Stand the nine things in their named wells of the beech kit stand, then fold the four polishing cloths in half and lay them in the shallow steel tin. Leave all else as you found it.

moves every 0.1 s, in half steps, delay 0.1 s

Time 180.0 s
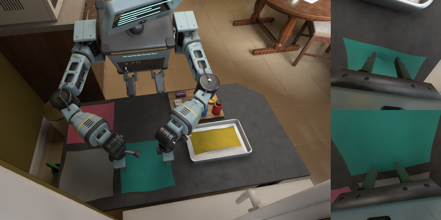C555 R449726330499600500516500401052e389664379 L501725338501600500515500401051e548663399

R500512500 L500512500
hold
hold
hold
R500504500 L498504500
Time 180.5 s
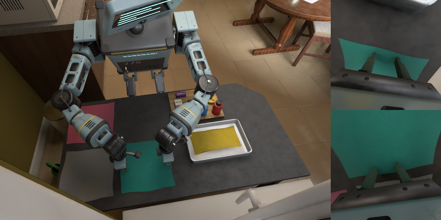C555 R449728330499600499516500401052e390666379 L501728338501600500515500401051e547665399

R500508500 L500508500
R500510500 L500510500
R500510500 L500508500
L500506500
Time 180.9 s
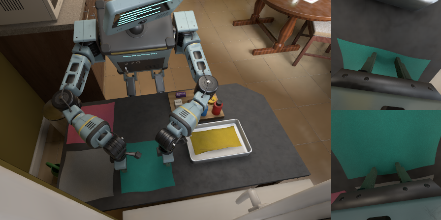C555 R449729330499600499516500401052e390666379 L501729338501600500515500401051e547666399

hold
hold
R500506500500500500494 L500504500500500500494
hold
R500504500500500500494 L500504500500500500494
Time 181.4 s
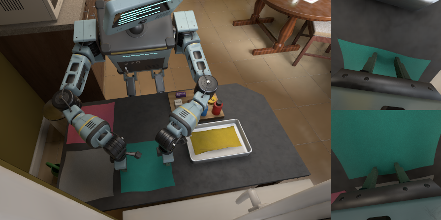C555 R449729330499600499516500401047e390666379 L501729338501600500515500401046e546666399

L500504498500500500494
R500504498500500500497
L501502498498500500497
hold
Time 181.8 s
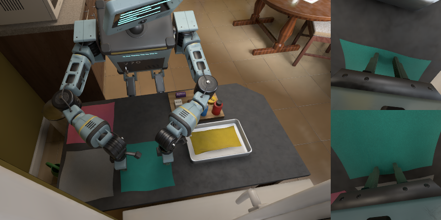C555 R449729330498600499516500401039e390666379 L501729338501600501515500401037e546666399

hold
hold
R500504500500500500494 L501504498500500500494
hold
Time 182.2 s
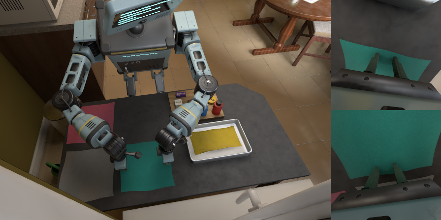C555 R449729330499600499516500401033e390666379 L501729338500600500515500401032e547666400

R500504500500500500497
hold
R500504500500500500495 L500502498500500498494
hold
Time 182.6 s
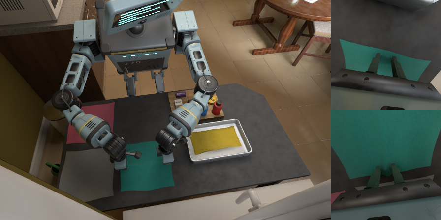C555 R449729330499600499516499401026e390666379 L501729338500600500515500401026e547666399

hold
hold
R500504500500500500494 L502502500500500500494
hold
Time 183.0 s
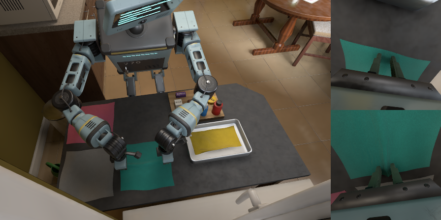C555 R449729330499600499516499401021e390666379 L501729338501600500515500401021e546666399

R500504498500500500497 L501504498500500500497
hold
R498504500500500500494 L500502500498500500494
hold
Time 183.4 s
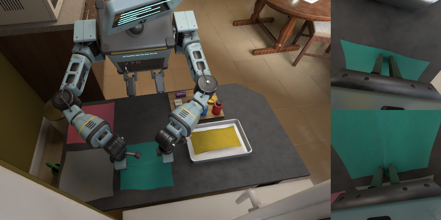C555 R449729330499600499516499401013e390666379 L501729338501600500515500401012e546666399

R500504500500500500496 L500504498500500500496
hold
R500504498500500502497 L500502500500500500497
hold
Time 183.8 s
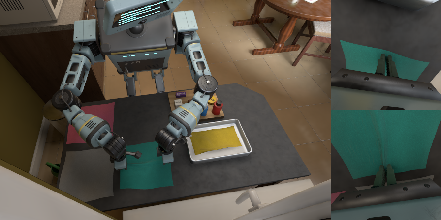C555 R449729330499600499516499401003e390666380 L501729338501600500515500401000e546666399

R498504500500500500497
hold
hold
R498504499500500500504
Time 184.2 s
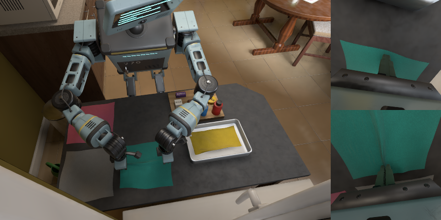C555 R449729330499600499517499401002e390666379 L501729338501600500515500401000e547666399

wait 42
L501492498e501488498
L500484498500500500540
L497484497500500500540
L493492496500500500540
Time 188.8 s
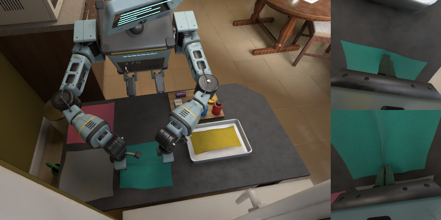C555 R449729330499600499516499401002e390666379 L501728338501600500515500401004e547664399

L492498494500500500540
L493500496500500500531
L497500497
L500502498
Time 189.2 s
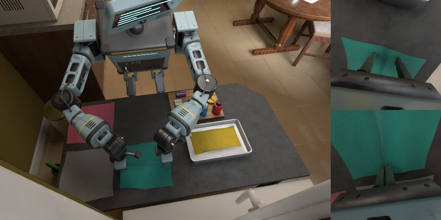C555 R449729330499600499516499401002e390666379 L500727337501600500515500401062e545664399

L500508498
L500514500
L500514500
L500510500
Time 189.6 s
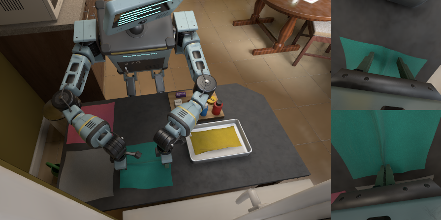C555 R449729330499600499516499401002e390666379 L500728337501600500515500401064e545665399

L500506500
hold
hold
L500502500500500500493
hold
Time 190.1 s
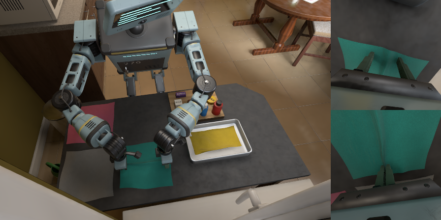C555 R449729330499600499516499401002e390666379 L500729337501600500515500401064e544665399

L500504498
hold
L500504498500500500494
hold
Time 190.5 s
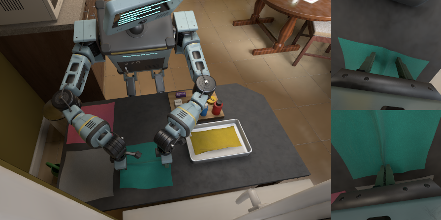C555 R449729330499600499516499401002e390666379 L500729337501600500515500401057e544665399

L500502498498500500497
hold
L500504498500500500495
hold
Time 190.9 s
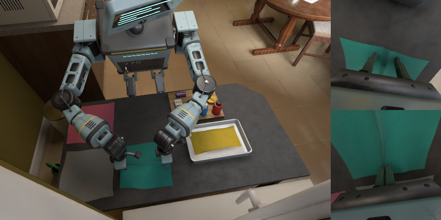C555 R449729330499600499516499401002e390666379 L500729337501600500515500401049e544665399

hold
hold
L500502498498500500494
hold
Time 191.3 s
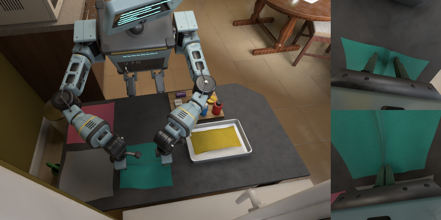C555 R449729330499600499516499401002e390666379 L500729337501600501515500401039e544665399

L501504498500500500497
hold
L500502500500500500494
hold
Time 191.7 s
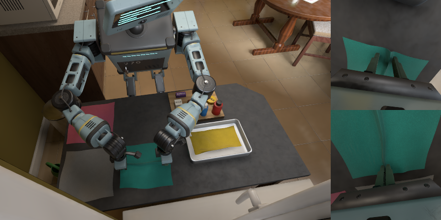C555 R449729330499600499516499401002e390666379 L500729337501600501515500401031e544665399

hold
hold
L501502498500500500494
hold
hold
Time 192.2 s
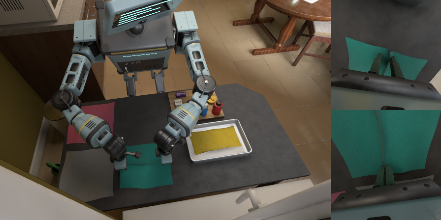C555 R449729330499600499516499401002e390666379 L500729337501600500515500401025e544665399

hold
L500502500500500500494
hold
L500502500500500500497
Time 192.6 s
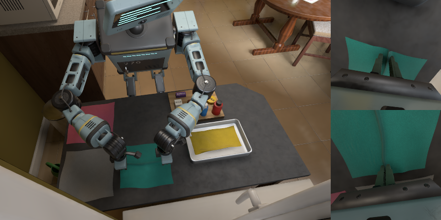C555 R449729330499600499516499401002e390666379 L500729337501600501515500401019e544665399

hold
L500502498500500500494
hold
L500502500500500500497
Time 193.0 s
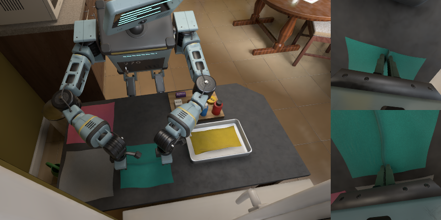C555 R449729330499600499516499401002e390666379 L500729337501600501515500401011e544665399

hold
L500502500500500500497
hold
hold
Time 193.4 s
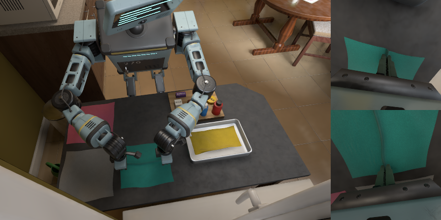C555 R449729330499600499516499401002e390666379 L500729337501600500515500401002e544665399

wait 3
R498496500 L500494500
R500486498 L500482500
R500470498 L500468500
R500460500 L500458500
R500454500 L500454500
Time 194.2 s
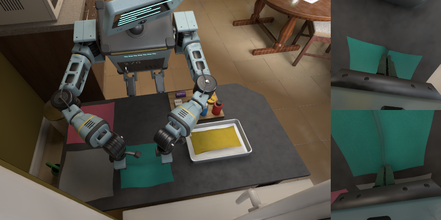C555 R449726330499600499516499401002e389665379 L500726337501600501515500401002e545664399

R500452498 L500452500500498498500
R500452498 L500452500
R500452500502500501500 L500452502500500500500e505468497
R500452500 L500452500
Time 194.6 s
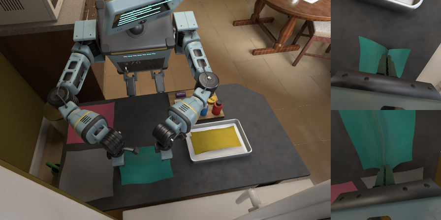C555 R449716330499600499516499401002e388660379 L500716337501600500516500401002e546659398

R502452500 L500450500
R500454502 L499452504
R499454504 L498454509
R495458514 L496458517
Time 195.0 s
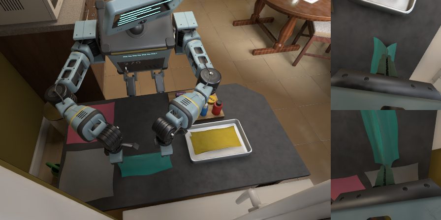C555 R449706330498600500516500401002e389655378 L500705338501600500515500401002e547653398

R496462524 L496462526
R494468534 L494470534
R494476541 L492476543
R492482543 L493482545
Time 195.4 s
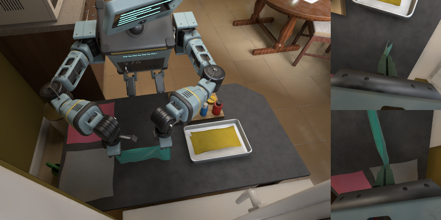C555 R448697335498600500516500401002e385651378 L499697343501600500515499401002e551650399

R492484543 L493484545
R493484545 L493486545e523490509
R493482545 L491484546
R492482543 L491484546
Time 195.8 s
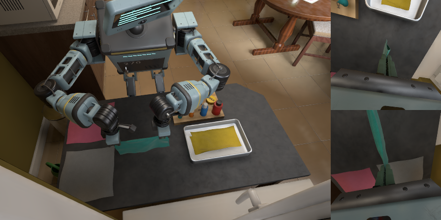C555 R447694345498600500516500401002e379650380 L497693353501600499515499401002e556648401

R492484543 L491484546
R494486543 L492484543
R493486539 L494486541
R496488532e485488506 L496490534
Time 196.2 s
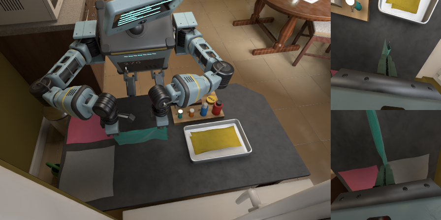C555 R445690354498600499516500401002e374649381 L496689362501600499515499401002e560647402

R495492522 L498492523502498501500
R499496511 L497496511
R499500504
L500500500
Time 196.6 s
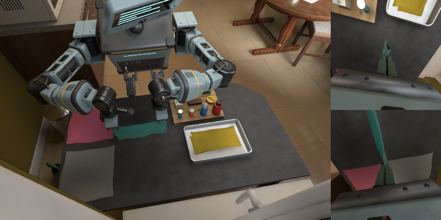C555 R444689359498600500516500401002e372648382 L495688368501600500516500401002e562647403

hold
hold
hold
hold
